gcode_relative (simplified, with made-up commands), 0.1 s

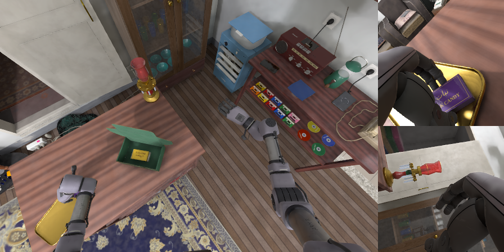R 593 -238 172, 83 23 -50, 12 81 57, 50, tips 15 14 124, 23 79 125, 5 79 125, -14 79 122, -35 80 109. L 255 607 20, 0 0 -100, 28 -96 0, 44, tips 15 -15 124, 23 -75 125, 5 -73 125, -13 -74 122, -33 -72 109. Base. Camera 216 -5 925, 36 -3 -93, -9 -100 0

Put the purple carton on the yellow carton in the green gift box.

T2 G91 G1 X0.0 Y0.0 Z0.0 A0.0 B0.0 C0.0 S26.5
T2 M100 (thumb) 0.0 -2.5 -0.5
T2 M100 (index) 0.0 1.0 -0.5
T2 M100 (middle) 0.0 1.3 0.0
